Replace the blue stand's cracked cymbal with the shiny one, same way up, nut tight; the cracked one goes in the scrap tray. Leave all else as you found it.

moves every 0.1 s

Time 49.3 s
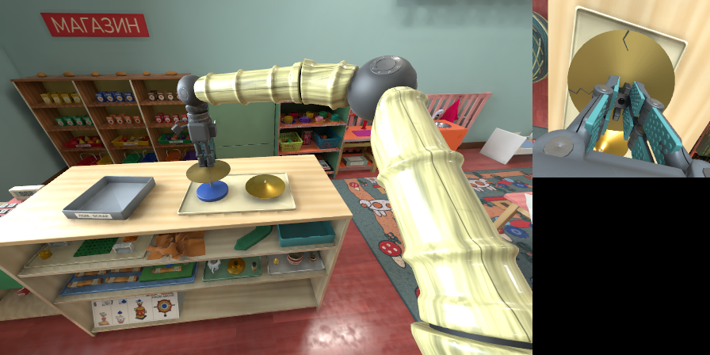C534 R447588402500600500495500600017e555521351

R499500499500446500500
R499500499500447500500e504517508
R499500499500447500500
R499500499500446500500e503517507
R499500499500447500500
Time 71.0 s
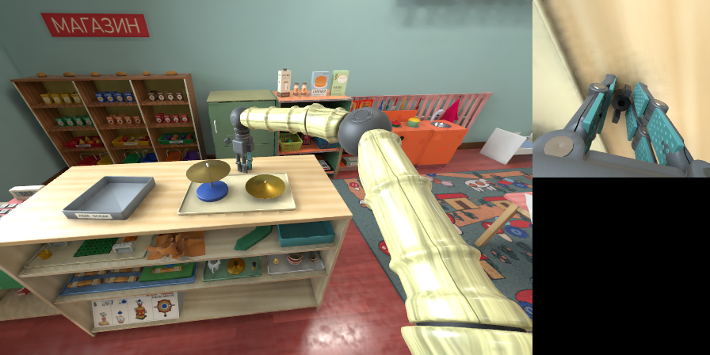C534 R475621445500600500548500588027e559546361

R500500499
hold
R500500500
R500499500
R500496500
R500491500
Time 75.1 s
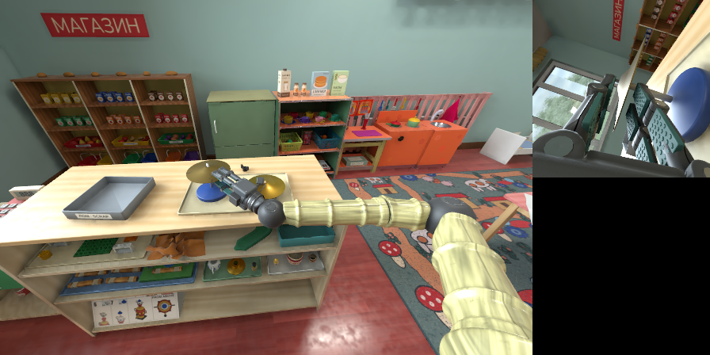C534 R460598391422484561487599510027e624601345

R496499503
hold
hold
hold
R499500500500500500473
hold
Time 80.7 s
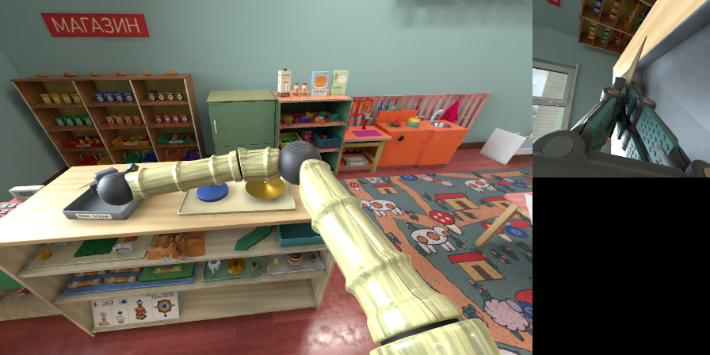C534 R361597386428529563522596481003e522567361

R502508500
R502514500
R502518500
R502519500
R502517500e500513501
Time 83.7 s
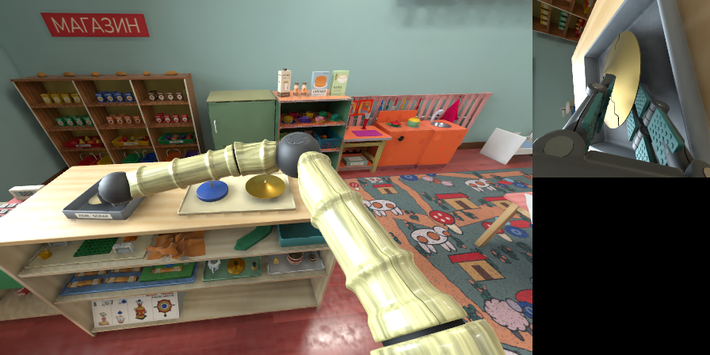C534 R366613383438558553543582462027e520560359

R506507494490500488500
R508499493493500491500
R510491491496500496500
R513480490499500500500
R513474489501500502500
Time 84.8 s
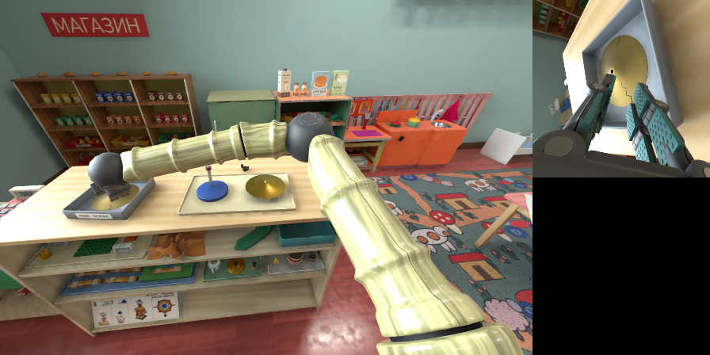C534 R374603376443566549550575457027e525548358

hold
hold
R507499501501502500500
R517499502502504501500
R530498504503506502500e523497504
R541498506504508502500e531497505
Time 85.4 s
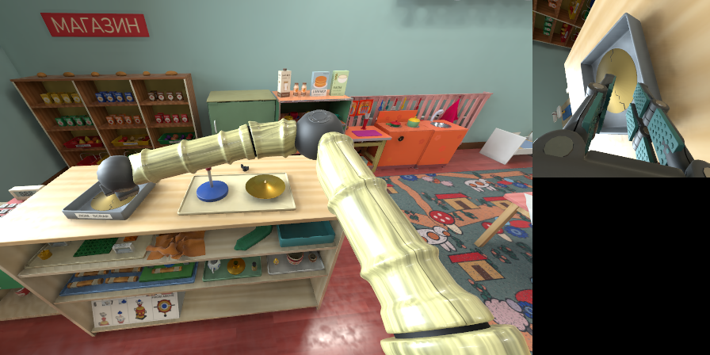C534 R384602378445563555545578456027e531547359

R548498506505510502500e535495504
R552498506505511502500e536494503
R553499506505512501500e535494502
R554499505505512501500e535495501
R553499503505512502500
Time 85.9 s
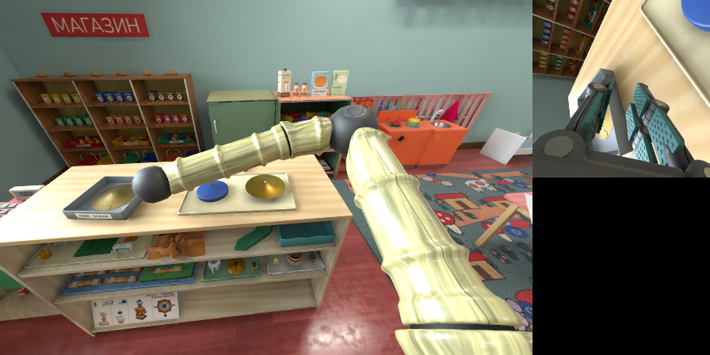C534 R412602381456555571533583456027e551544361

R553499503505512502500
R553500502506512501500
R554500500506512501500e531498498
R554500498505512502500
R554502498505512502500
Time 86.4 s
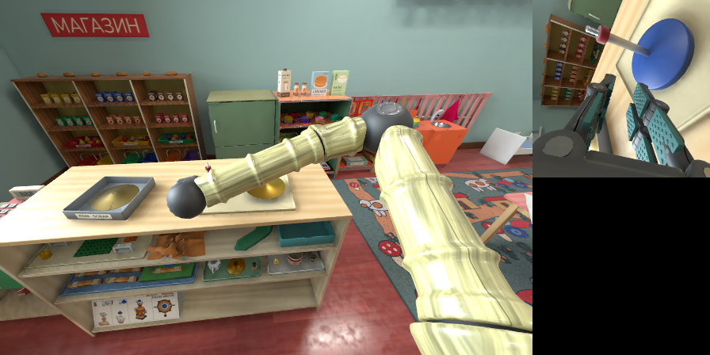C534 R441601381470546584520589459027e568543359

R554502497505512502500
R553502495505512502500e528500495
R553502494505512501500e526502495
R553502492505513501500e525504496
R553502492505513502500
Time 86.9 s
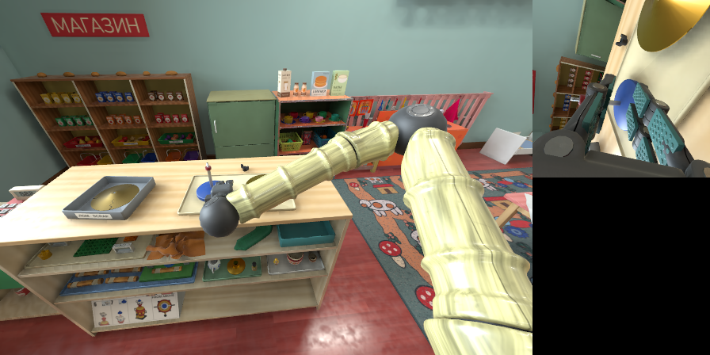C534 R469602378487537592508593464027e585543357

R553503491505512502500
R552504491506512501500
R548506491505511501500
R538510495504509501500e518511497
R528514498503507501500
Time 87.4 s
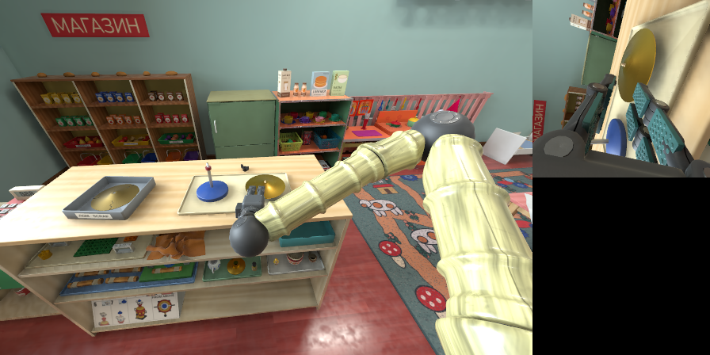C534 R494606374503528596499596472027e598546354

R516516501501505500500
R506512502
R501507502
hold
hold
hold
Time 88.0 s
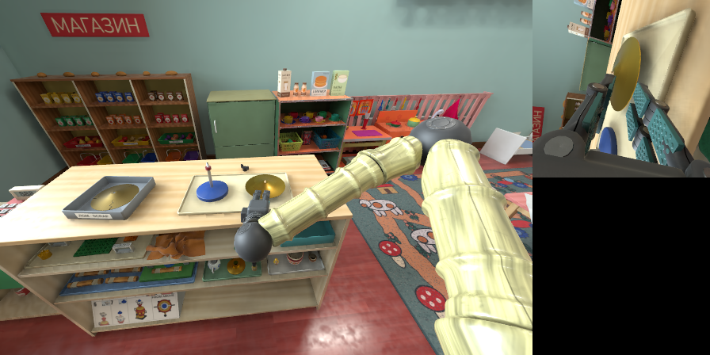C534 R497610375506528596498596472027e599549354

R500501502
R500504505
R501508510
R502510513501500500500
R502510515
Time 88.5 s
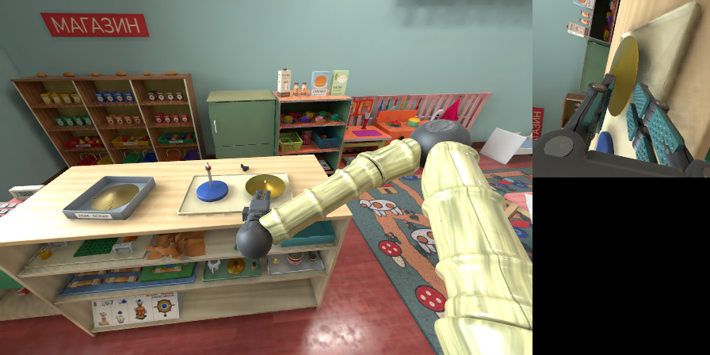C534 R497614380506527596498596473027e600551355

R502508516502500500500
R501504516505500500500
R501501515507500499500
R500499512508499499500
R501497509509499499500
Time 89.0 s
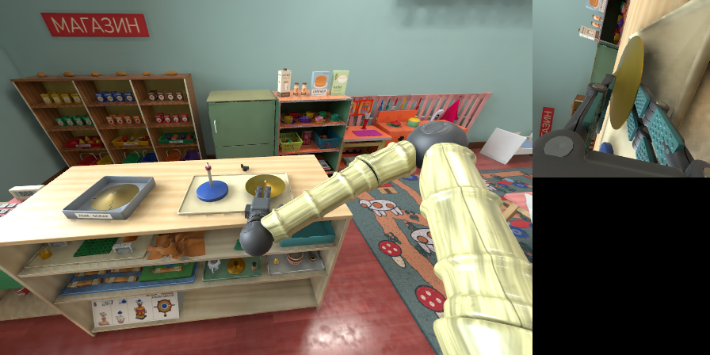C534 R498615388506516599499599484027e599552355

R501497506508500500500
R500498504506500500500
R499499502
hold
hold
R500500500500500500473
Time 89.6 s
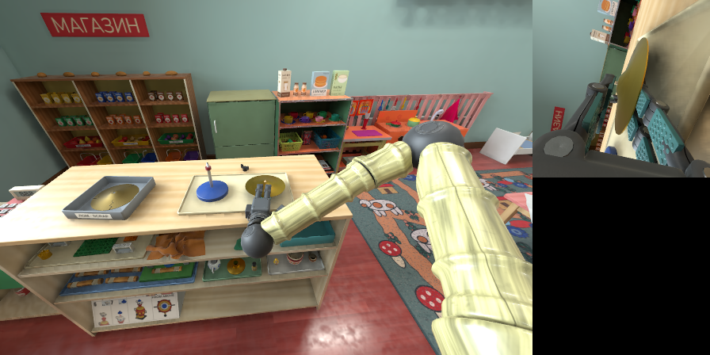C534 R498614389506509599499600491027e597552356

hold
hold
hold
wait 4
R500500500500500500500
R500499500
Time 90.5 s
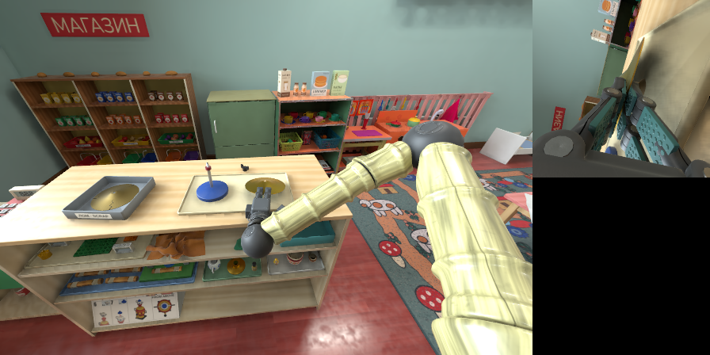C534 R498614389506508599499600492003e597552356

R500497500501500500500
R499493500503500500500
R499488500505500499500e498497500
R496479500507498499500
R493472500509494500500
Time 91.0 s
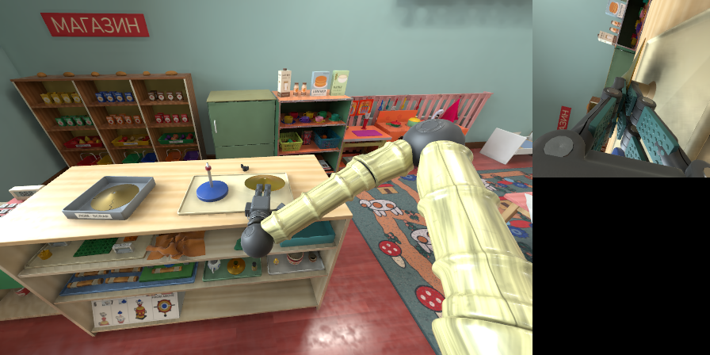C534 R498611389505504600500600496003e597550355

R487468500508489501500
R483468500506485501500
R480468500505483501500
R478470500504482501500
R474473500504481501500
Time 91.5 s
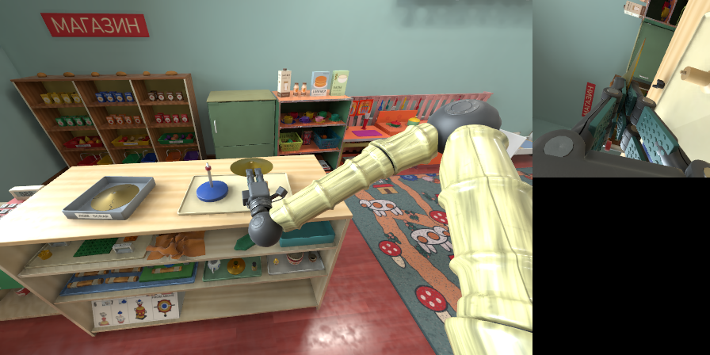C534 R488593389478492597497600508003e604538349

R470478499504480501500
R463486500503481501500
R456493500503481501500
R453499499503483501500
R457504499503485501500
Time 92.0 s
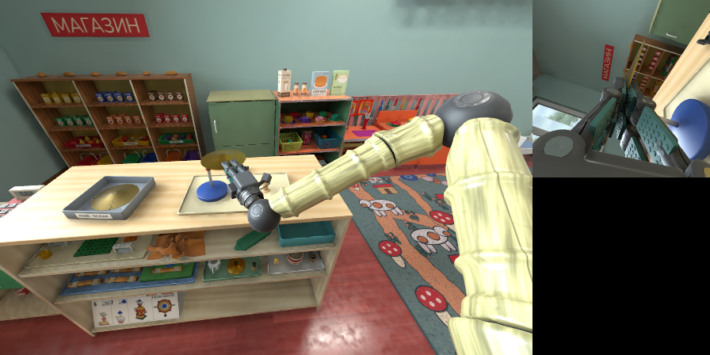C534 R470586389449486585492599511003e602535348

R466510499502490501500
R476513500501494500500
R487511500501497500500
R495508499
R499504499
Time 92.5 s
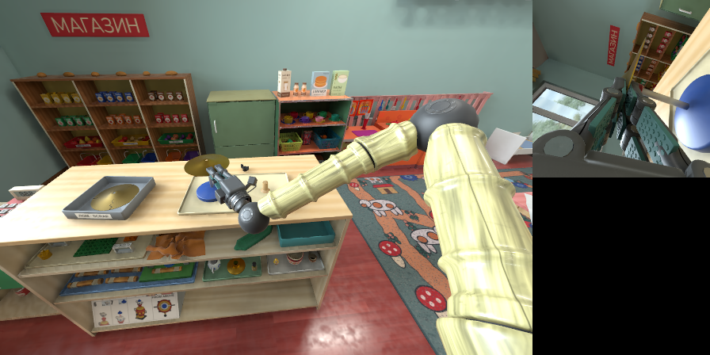C534 R457592389439484577490599513003e595539353

R499501500
hold
hold
R500500500
R501502500
R501504500
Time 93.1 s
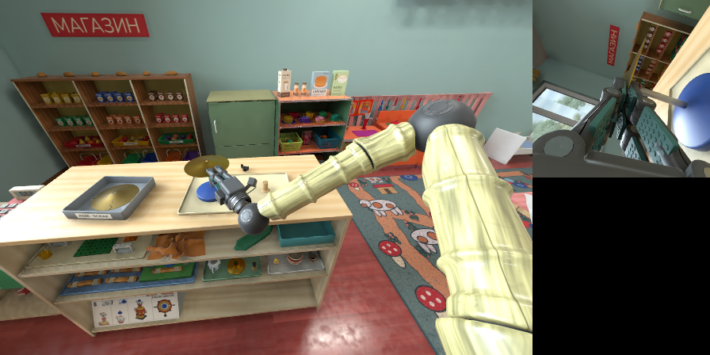C534 R457592389439484577490599513003e594540353

R501506500
R500509500
R499510500
R499509500
R500506499
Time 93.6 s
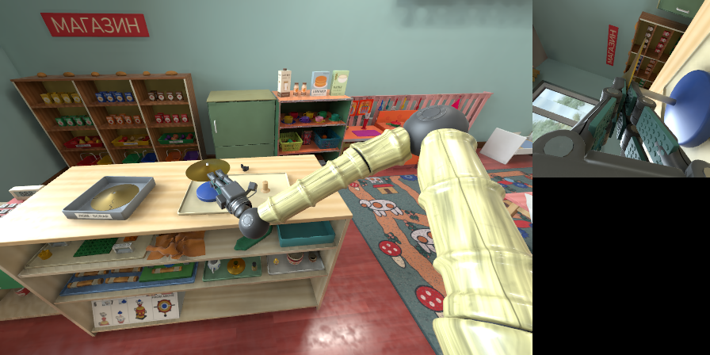C534 R457597389439484577490599513003e593543354

R500503499
hold
hold
R500500500500500500521
hold
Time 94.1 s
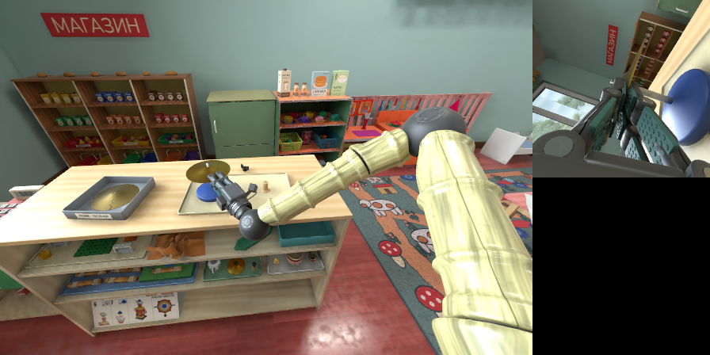C534 R457598389439484577490599513009e593544355

hold
hold
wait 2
R500500499
R503500496
R507501491
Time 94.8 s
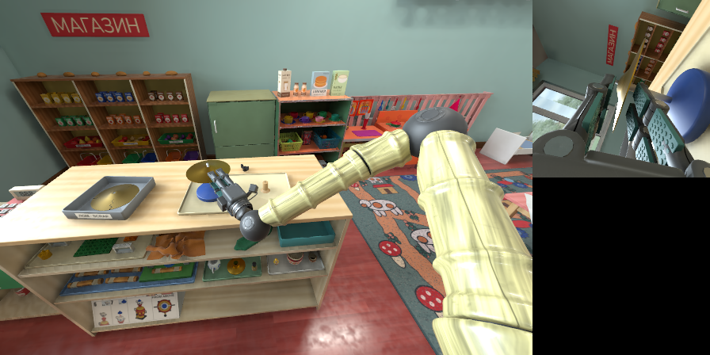C534 R458598388439484577490599513027e594544355

R512503484e511506498
R516504479
R518502483501498496500
R517498490502496491500
R515493504502492484500
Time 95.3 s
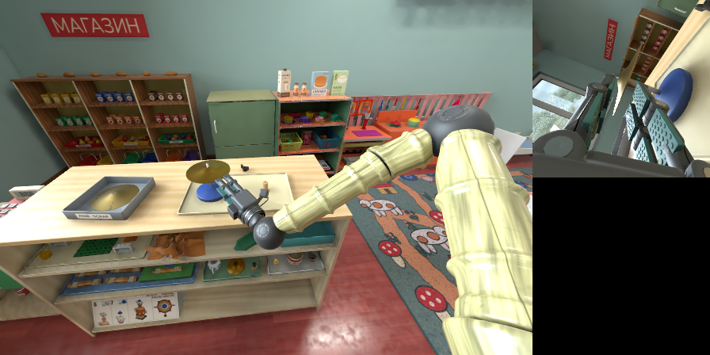C534 R466599380434488574498599514027e602542351

R513489516503489477500
R512486524503488472500
R510487528502487470500
R510488530501487469500
R511489531501487468500
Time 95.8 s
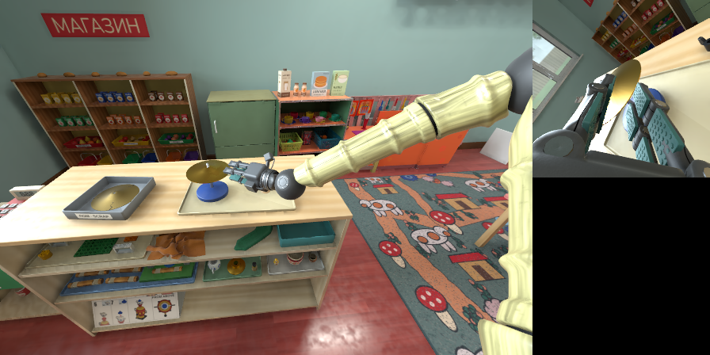C534 R472593394421523557544587525027e610512332

R509491531500487468500
R508494532499487468500
R507498533497486468500
R506501534496486468500
R505505535496486468500
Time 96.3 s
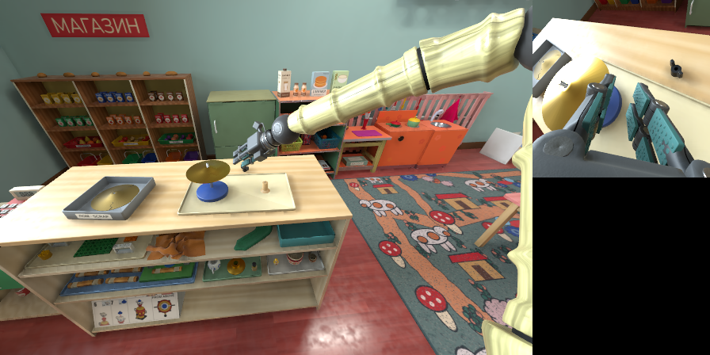C534 R476591412436567536576551540027e598496325

R503509536495486469500
R500513537493485469500
R498518538492484470500
R496522539492482471500e438530536
R495524539492481473500e434539536
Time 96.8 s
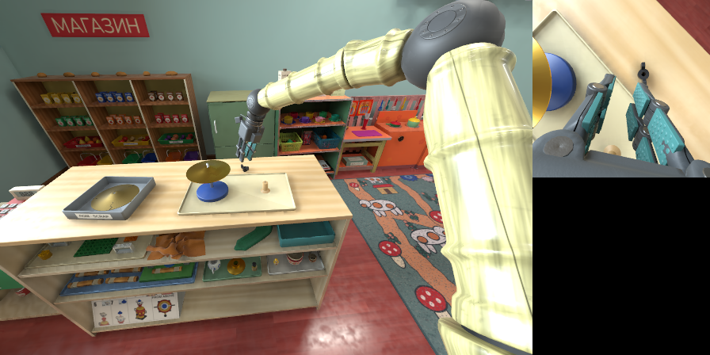C534 R477599433474596511578514561027e570503339

R495526534492483476500e435541531
R494527529494485480500
R495522519496490486500
R497517510498494492500
R499509503
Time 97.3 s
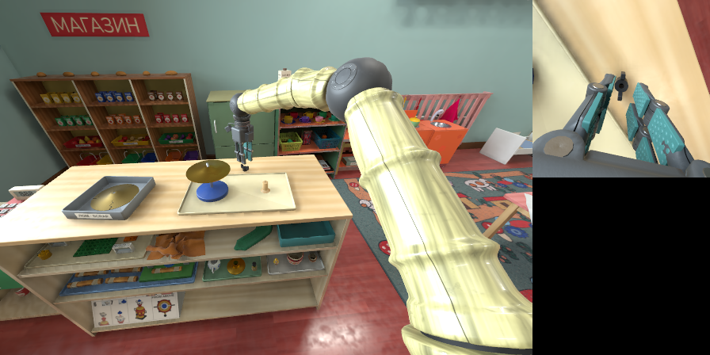C534 R475609445500600499566501575027e544521351

R499504500
hold
hold
R499504500500501500511
R499508501500502500500
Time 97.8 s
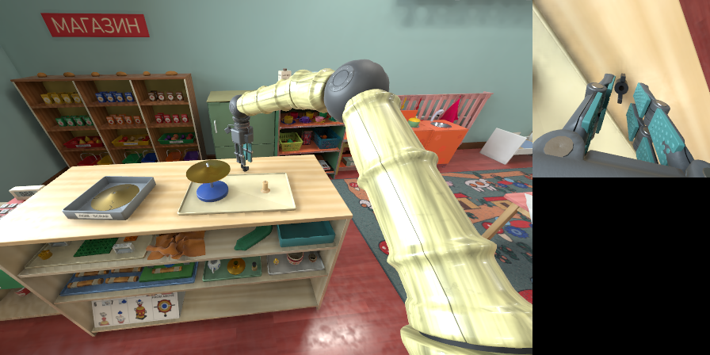C534 R475610445500600500567500575035e544522351

R499513500500503500500
R499516500500504500500
R499518500
R499518500500501500500
R500514500
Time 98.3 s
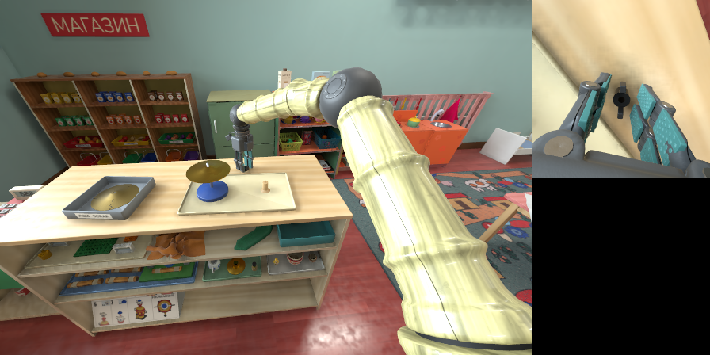C534 R474619445500600500570500572038e542525352

R500508500
R500503500
hold
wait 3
R500499500500500500462
hold
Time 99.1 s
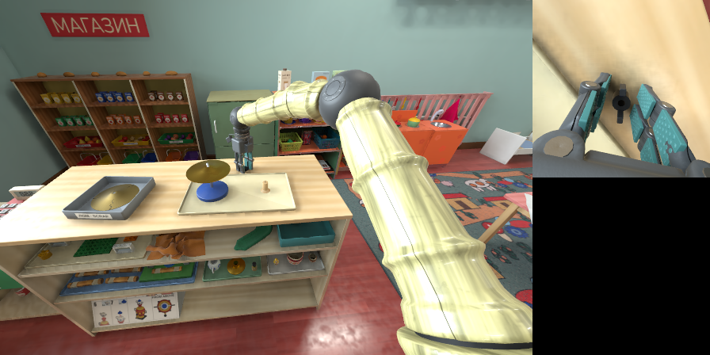C534 R474621445500600500570500572035e542526353

hold
R500499499
R500495499500497500500
R500489499500492500500
R499479496500483500500e508494498
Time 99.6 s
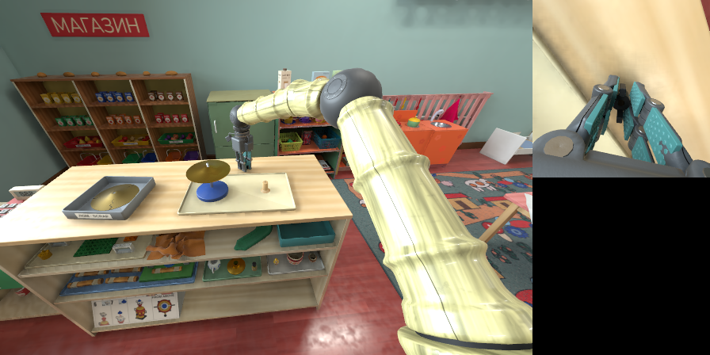C534 R474618445500600500566500575018e543525353

R497472491500474500500e512490496
R496466484500464500500e515485494
R495464478500456500500e518482492
R495463475500452500500e520483492
R494464473499450500500e520486493
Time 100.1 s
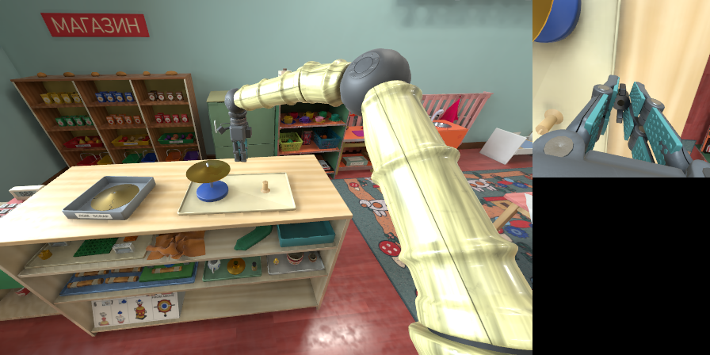C534 R472601436500600501502499600018e552517349

R493465473499449499500e518488493
R491467472499449499500e516491494
R489472472499449500500e514494496
R487478474499449500500e512497498
R484485474499449500500e508502501
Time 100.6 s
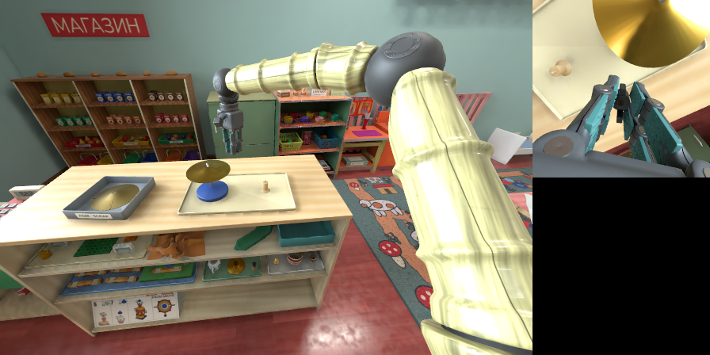C534 R467584421500600500419500559018e560512346

R482489474499449500500e505504502
R480491475500449500500e502506503
R478492476500449500500e499508505
R475497478499449500500e494511507
R472500481499450500500e489513508
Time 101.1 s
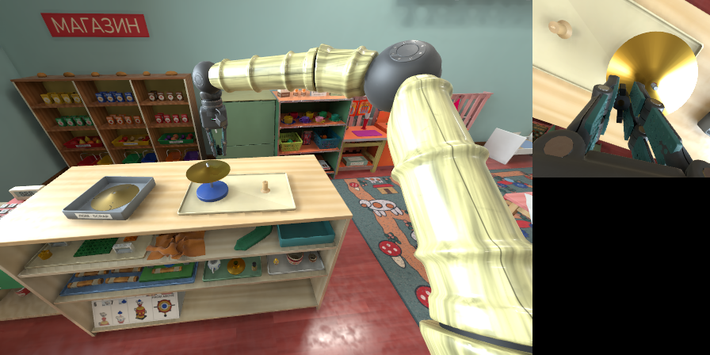C534 R456580407500600500406500467018e560516348

R474503484500454500500e488514508
R479505487500460500500
R487506492500472500500
R493505496500483500500
R498503499499492501500
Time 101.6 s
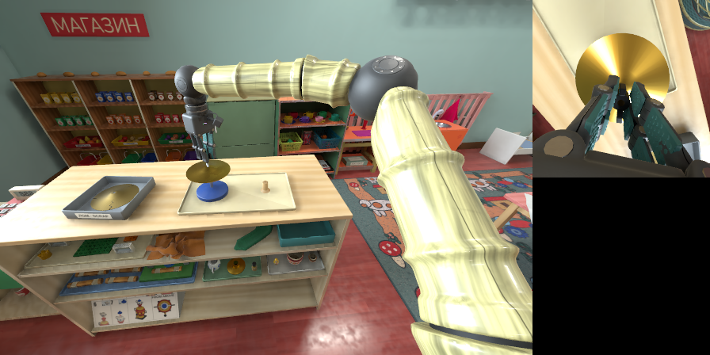C534 R447582402500600501443501418018e556521351

hold
R501500500500500500500
hold
hold
R500502500
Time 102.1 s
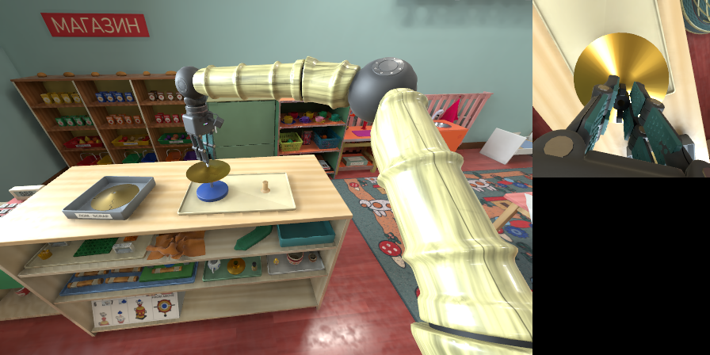C534 R447582402500600500445500417018e556521351

R500504500
R500506500
R500507500
R500508500
R500508499
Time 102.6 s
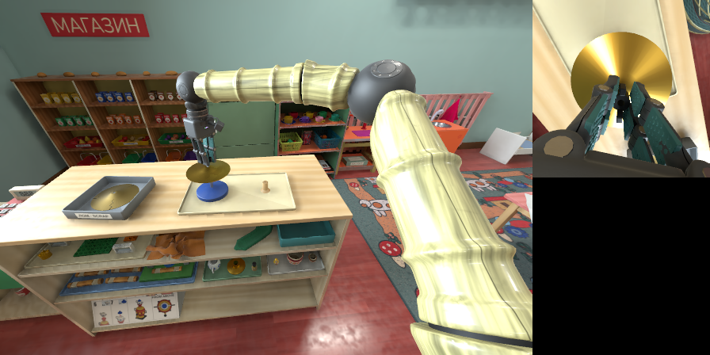C534 R447586402500600500445500417018e556522352

R500506499
R500504500
hold
hold
R500501500500513500500e500499500
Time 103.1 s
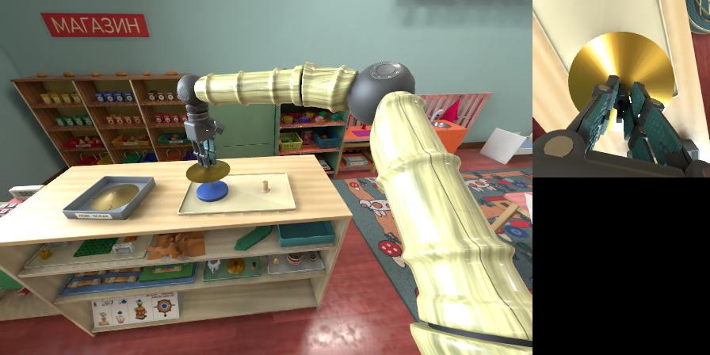C534 R447587402500600500445500417018e556523352

R500501500500527500500
R500501500500540500500
R500501500500549500500e494485492
R500501500500554500500
R500501500500555500500e491482489
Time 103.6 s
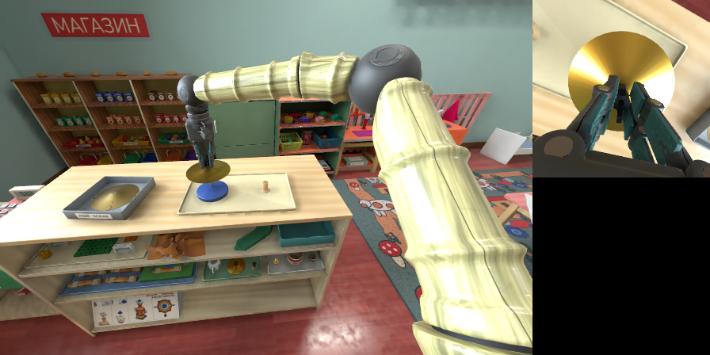C534 R447588401500600500401500488018e554516349

R500501500500556499500
R501501500500556499500e489481488
R501501500500556500500
R501501500500556500500
R501501500500556499500e485481485
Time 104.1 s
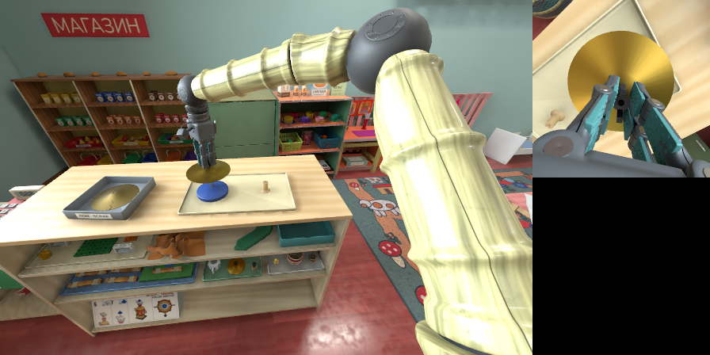C534 R447588402499600500440500580018e548506342

R501501500500556499500
R501501500500555499500
R502501500500556499500e480481482
R502501500500556499500
R502501500500556499500
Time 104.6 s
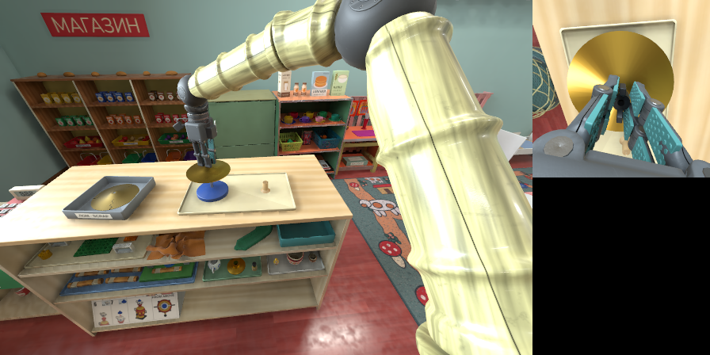C534 R447588402499600500539500592018e539495332

R502501499500556499500e476484480
R502501499500556499500
R502501499499555500500
R501501499499556500500
R501501499500556499500
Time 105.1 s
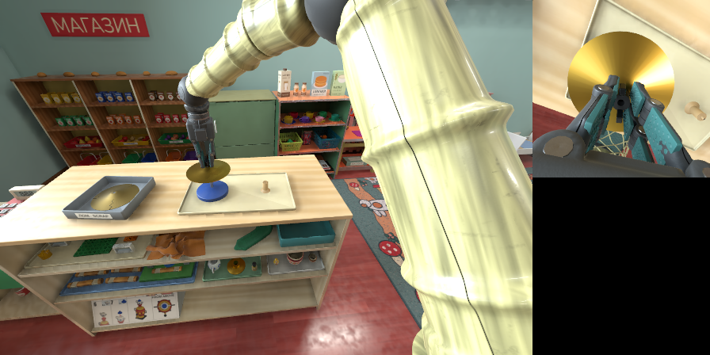C534 R447588402499600500599501513018e525488321

R501501499500556499500e469491478
R501501499500553499500
R501500499500549499500e482497488
R501500499500547499500e494500496
R501500499500546500500e500500500
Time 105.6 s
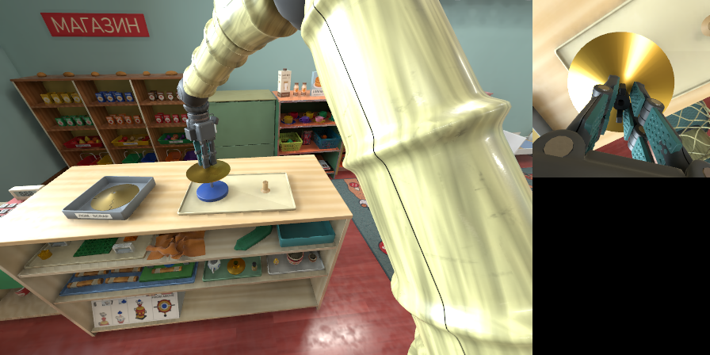C534 R447588402500600500575501433018e515485313

R501500500500546500500e500500501
R500500500499547500500e500501501
R500500500500547500500e501501501
R500500500500546500500e502500502
R500500500500546500500e503500502
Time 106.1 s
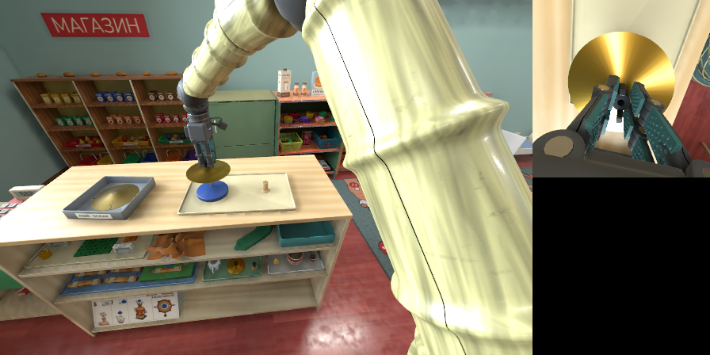C534 R447588401500600500488500401018e515485314

R500500500500547500500e497500498
R500500500500546501500e497500497
R500500500500542500500e498500498
R500500500500525500500
R501500501500509500500
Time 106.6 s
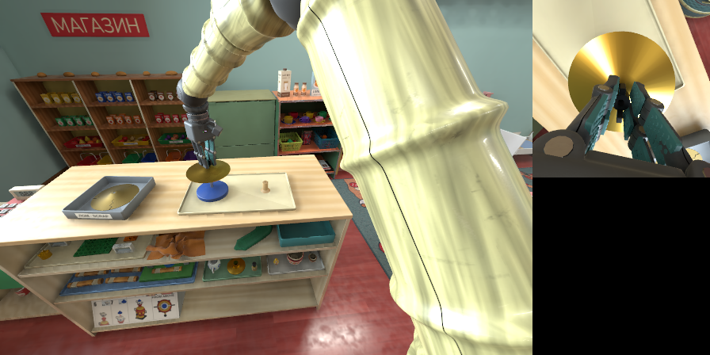C534 R447588401500600500430500429018e514485313

hold
hold
R500500501500499500536
R500500501500496500500
R500501500500487500500
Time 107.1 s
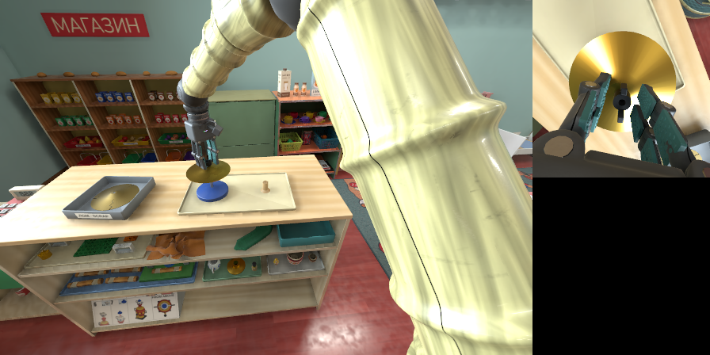C534 R447588402500600500433500426050e514485313

R500500499500476500500e515501510
R500500499500462500500
R501500500500451500500e529507520
R500501500500446500500
R500499500500444500500e531512523
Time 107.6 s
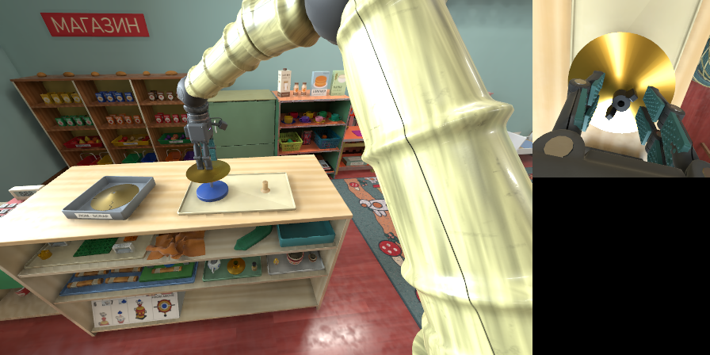C534 R447588401500600500508500400054e525488321

R499499500500444500500
R500500500499444500500e527516523
R500501499499444500500
R500501500500444500500e523518521
R500500500500445500500
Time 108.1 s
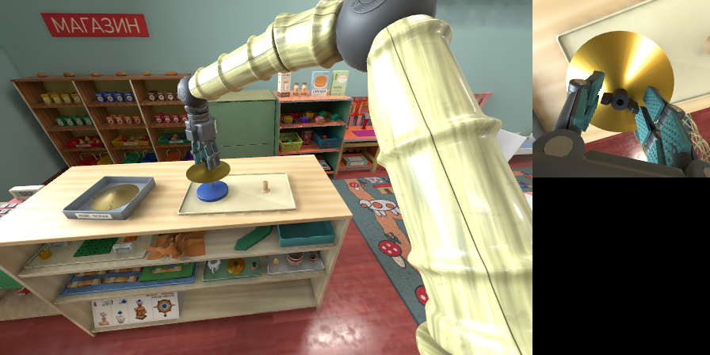C534 R447588402500600500591500458054e539496333

R499500500500445500500e520520519
R499500500500444500500
R500500500499444500500e516521517
R500500499500444500500e515521517
R500500500500445500500
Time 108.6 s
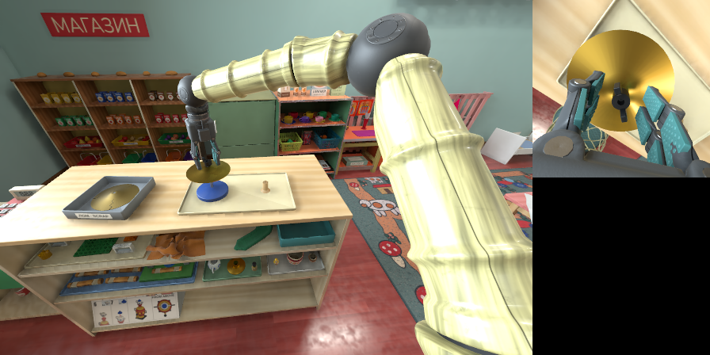C534 R447588401500600500582500557054e549507342

R500500499500445500500e511520514
R499500499500444500500
R500500500500444500500e509521513
R500500500500444500500
R500501500500446500500e507519511
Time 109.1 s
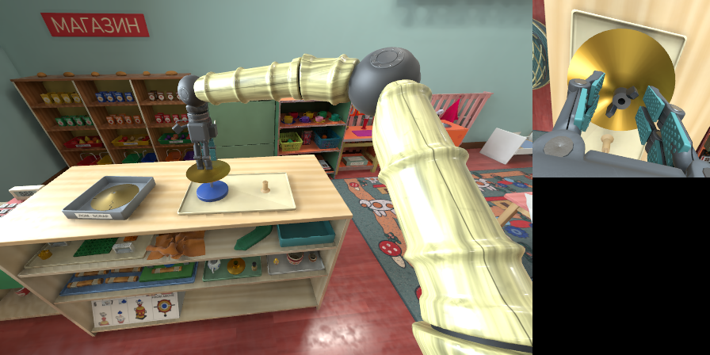C534 R447588402500600500492500600054e554517349

R499500499500447500500e506519511
R499500499500447500500
R500500500500447500500e505517508
R500499500500446500500
R500500500500447500500e504518508
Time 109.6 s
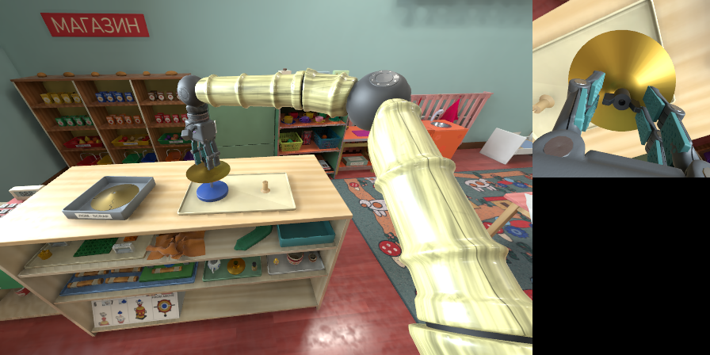C534 R447588402500600500412500547054e557527354

R499500499500447500500
R499501500500447500500e502516507
R500500500500447500500
R500500500500447500500e503515505
R500499500501446500500
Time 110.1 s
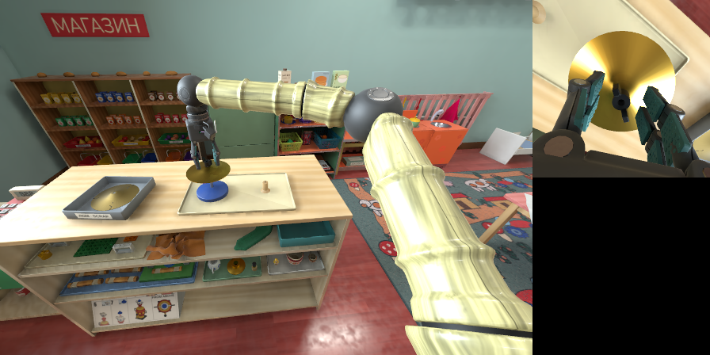C534 R447588402500600500413500451054e558535357

R500500500500447500500e502514505
R500500499500457500500
R500501499500478500500
R500500500500494500500
hold
